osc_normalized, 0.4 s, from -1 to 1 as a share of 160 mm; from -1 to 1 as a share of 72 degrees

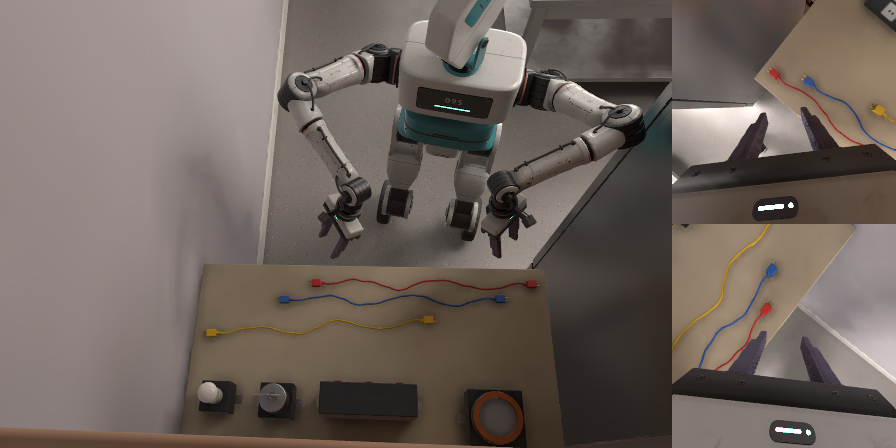R 557 -264 110, 24 -28 -93, -75 -66 0, 64. L 466 216 150, 14 25 -96, 86 -50 0, 62. Base. Camera 1109 -19 1594, -38 -15 -91, -24 97 -6

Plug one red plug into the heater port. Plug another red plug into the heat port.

[0.287, -0.036, -0.173, -0.025, -0.013, -0.104, 0.19, 0.154, 0.342, -0.308, 0.057, -0.021, 0.209, 0.20, 0.000, 0.000, 0.000]
